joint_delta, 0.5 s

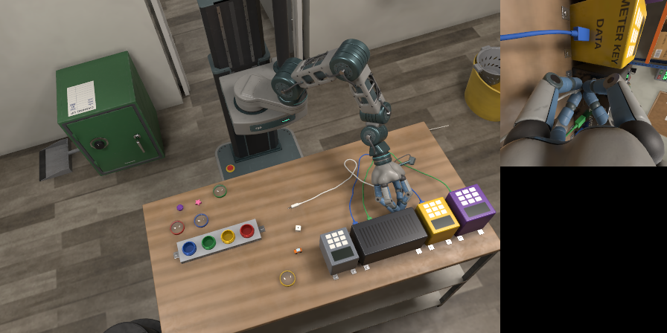R joints -51 8 42 118 34 -22 86, 637 342 836, 80 6 -60, 47 -68 56, 9, tips 0 -17 157, 11 0 153, 0 12 153, -18 0 156. Torso joints 554. Base. Camera 1169 -155 2186, -53 4 -84, 26 96 -12

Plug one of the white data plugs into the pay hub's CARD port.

R516498511476489503482491t500522487i475500482m500475482r533501477 B500500500
